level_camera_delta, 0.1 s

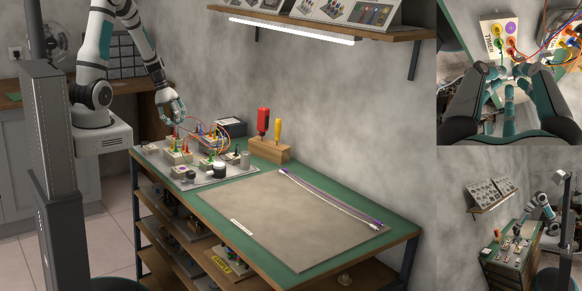R -169 625 1770, 35 92 -16, 83 -39 -39, 28, tips 0 -22 146, 21 -7 147, 14 19 147, -13 18 146, -21 -7 146. Base. Camera 817, 1 38 92, 100 -2 0

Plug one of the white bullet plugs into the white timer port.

R510440496520510516499i500500500m499498499r500500500l500500500 B500500500
